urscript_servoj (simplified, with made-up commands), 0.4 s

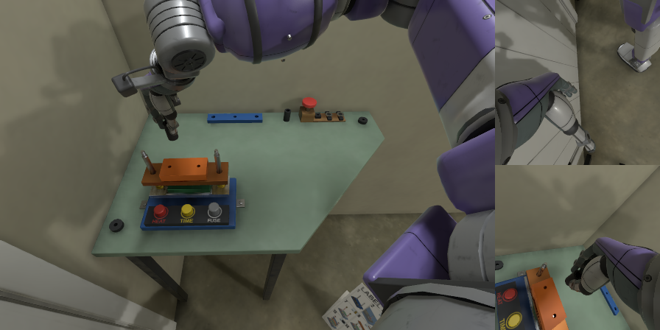R joints 134 47 -110 117 62 -64 74, 530 -126 1010, 0 0 -100, 100 9 0, 14, tips 15 32 124, 24 61 125, 6 62 125, -10 43 56. L joints 2 14 -6 37 -1 -15 9, -34 331 403, -62 17 -76, -78 -7 62, 96, tips 15 12 123, 21 -106 124, 4 -106 125, -13 -107 122. Torso joints 430. Base. Head -36 50. Camera 149 -46 1308, 52 -38 -77, -59 -81 0
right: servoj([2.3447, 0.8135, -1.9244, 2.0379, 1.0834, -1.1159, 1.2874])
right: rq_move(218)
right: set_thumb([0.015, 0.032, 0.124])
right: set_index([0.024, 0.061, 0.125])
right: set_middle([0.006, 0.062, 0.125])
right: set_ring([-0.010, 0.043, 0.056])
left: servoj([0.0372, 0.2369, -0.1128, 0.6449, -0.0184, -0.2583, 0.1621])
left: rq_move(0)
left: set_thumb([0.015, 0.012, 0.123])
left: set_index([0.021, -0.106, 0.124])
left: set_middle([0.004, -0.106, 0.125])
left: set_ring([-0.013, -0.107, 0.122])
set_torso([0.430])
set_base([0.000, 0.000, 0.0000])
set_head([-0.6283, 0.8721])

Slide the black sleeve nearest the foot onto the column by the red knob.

right: servoj([2.3427, 0.6320, -1.8814, 1.9637, 1.1279, -1.1281, 1.3060])
right: rq_move(255)
right: set_thumb([0.015, 0.038, 0.122])
right: set_index([0.023, 0.059, 0.124])
right: set_middle([0.006, 0.058, 0.123])
right: set_ring([-0.010, 0.042, 0.056])
left: servoj([0.0299, 0.2382, -0.1108, 0.6610, -0.0191, -0.2657, 0.1634])
set_torso([0.429])
set_base([0.000, 0.000, -0.0002])
set_head([-0.6263, 0.8722])
